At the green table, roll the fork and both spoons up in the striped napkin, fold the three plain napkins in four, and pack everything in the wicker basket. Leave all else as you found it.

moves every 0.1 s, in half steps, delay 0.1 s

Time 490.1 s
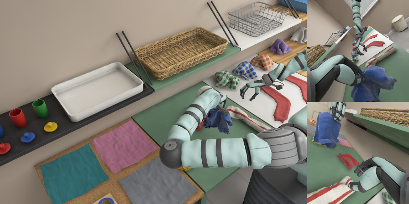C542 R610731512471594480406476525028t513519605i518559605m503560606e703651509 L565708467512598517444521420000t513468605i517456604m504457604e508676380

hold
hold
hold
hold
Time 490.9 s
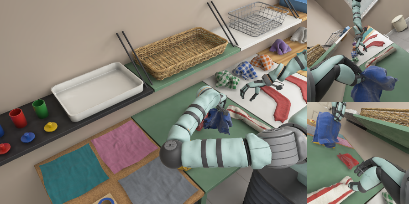C542 R610731512471594481406476524028t513519605i518559605m503560606e703651509 L565708467512598517444520420000t513468605i517456604m504457604e508676380

hold
hold
hold
hold
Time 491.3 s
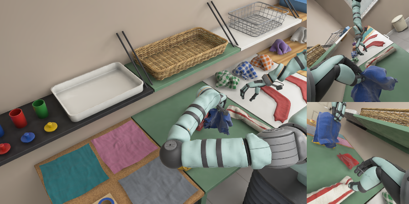C542 R610731512471594481406476524028t513519605i518559605m503560606e703651509 L565708467512598517444520420000t513468605i517456604m504457604e508676380

hold
E502491
E506468
E511438
E515417
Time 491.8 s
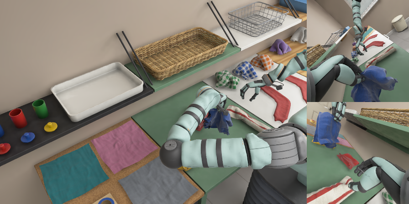C542 R610731512471594481406476524028t513519605i518559605m503560606e703651509 L565708467512598517444520420000t513468605i517456604m504457604e508676380

E515417
E511439
hold
hold
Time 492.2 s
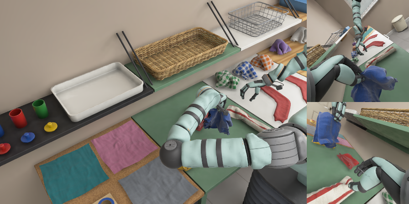C542 R610731512471594481406476524028t513519605i518559605m503560606e703651509 L565708467512598517444520420000t513468605i517456604m504457604e508676380

hold
hold
hold
hold
L499494497501496498500
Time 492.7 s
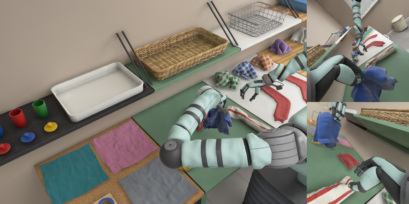C542 R610731512471594481406476524028t513519605i518559605m503560606e703651509 L565708467512598517444520420000t513468605i517456604m504457604e508676380

L496490495503494499500
L489486491504492500500
L485482489505486499500
L481476489506482497500
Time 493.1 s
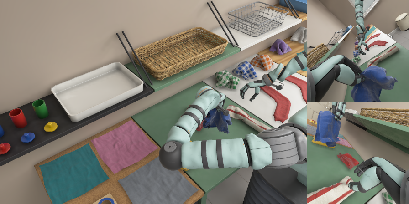C542 R610731512471594480406476524028t513519605i518559605m503560606e703651509 L562706466511597520450523416000t513468605i517456604m504457604e507675376

L479472488509482496500
L477470487508480498500
L478470490508480498500
L480470491509480496500
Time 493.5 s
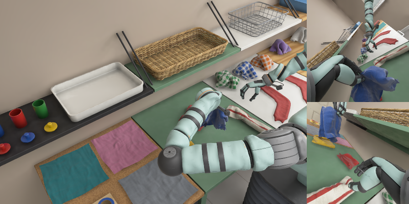C542 R610731512471594481406476524028t513519605i518559605m503560606e703651509 L557699464510595528464530412000t513468604i517456604m504457604e506672369

L480468491509480496500
L483466490508480498500
L483464493508480498500
L483464493508480498500
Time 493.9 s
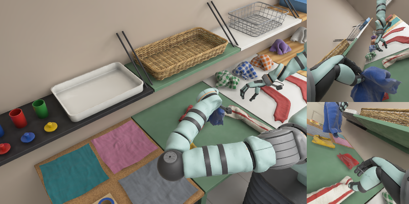C542 R610731512471594481406476524028t513519605i518559605m503560606e703651509 L553693463508593535477536409000t513468604i517456604m504457604e506671365

L485466494508480498500
L486464496508480498500
L488462497508482498500
L489460498505484499500
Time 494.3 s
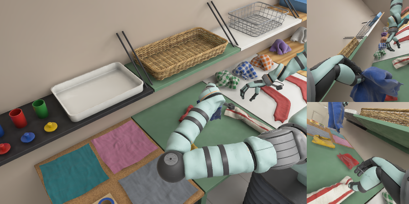C542 R610731512471594481406476524028t513519605i518559605m503560606e703651509 L549685463503591542493542410000t513468604i517456604m504457604e506668362

L489456498502486501500
L489454498502486501500
L492452498502486501500
L492448498503486502500
